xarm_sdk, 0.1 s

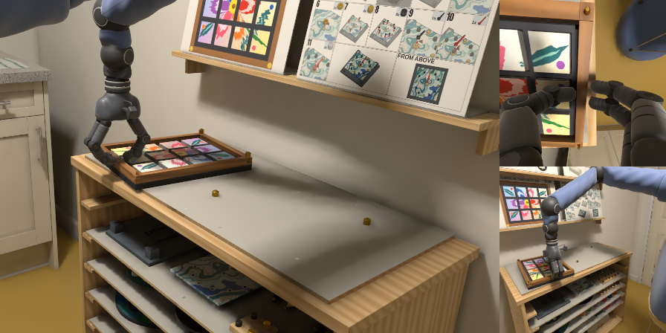R 651 46 45, 0 0 -100, -93 37 0, 21, tips 0 -23 159, 15 21 160, -15 21 160. Base. Camera -245 -902 493, 80 50 -33, 55 -83 7
arm.set_servo_cartesian([651.4, 46.2, 45.2, 179.9, 0.1, -111.7])
arm.set_gripper_position(117)
arm.move_thumb(0.0, -22.5, 158.8)
arm.move_index(15.2, 20.9, 160.0)
arm.move_middle(-15.2, 21.0, 160.1)
base.move(0.0, 0.0, 0.0)

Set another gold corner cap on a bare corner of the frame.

arm.set_servo_cartesian([654.2, 34.9, 59.0, 180.1, 0.2, -113.8])
arm.set_gripper_position(121)
arm.move_thumb(0.0, -22.0, 158.9)
arm.move_index(15.2, 21.1, 160.0)
arm.move_middle(-15.2, 21.1, 160.0)
base.move(0.0, -0.1, 0.0)
